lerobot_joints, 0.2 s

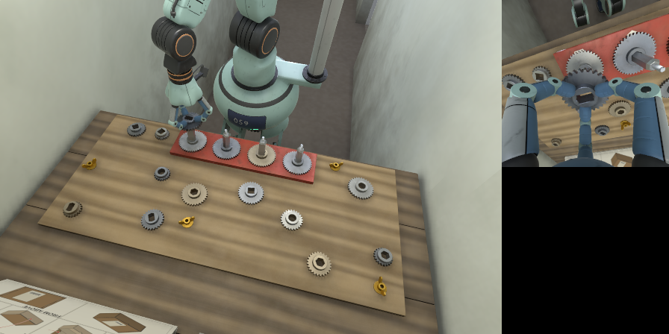R joints 25 -4 137 7 38 -73, 252 -120 121, 1 0 -100, 73 68 0, 29, tips 0 -23 132, 20 11 132, -18 11 131. Torso joints 209. Base. Camera 805 176 730, -58 -11 -81, -24 97 3
{"j1.pos": 24.6, "j2.pos": -4.4, "j3.pos": 137.3, "j4.pos": 7.0, "j5.pos": 37.6, "j6.pos": -72.7, "grip.pos": 20, "thumb_x.pos": 0.0, "thumb_y.pos": -23.2, "thumb_z.pos": 131.7, "index_x.pos": 19.8, "index_y.pos": 11.2, "index_z.pos": 131.6, "middle_x.pos": -18.4, "middle_y.pos": 10.7, "middle_z.pos": 131.5, "t1.pos": 209.0, "forward.pos": 0.0, "left.pos": 0.0, "turn_left.pos": 0.0}

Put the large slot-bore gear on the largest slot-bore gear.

{"j1.pos": 24.6, "j2.pos": -2.3, "j3.pos": 138.4, "j4.pos": 7.8, "j5.pos": 34.7, "j6.pos": -72.9, "grip.pos": 10, "thumb_x.pos": 0.0, "thumb_y.pos": -9.0, "thumb_z.pos": 123.1, "index_x.pos": -0.1, "index_y.pos": 0.0, "index_z.pos": 117.2, "middle_x.pos": 0.4, "middle_y.pos": 0.3, "middle_z.pos": 117.3, "t1.pos": 209.0, "forward.pos": -0.2, "left.pos": -0.2, "turn_left.pos": 0.0}
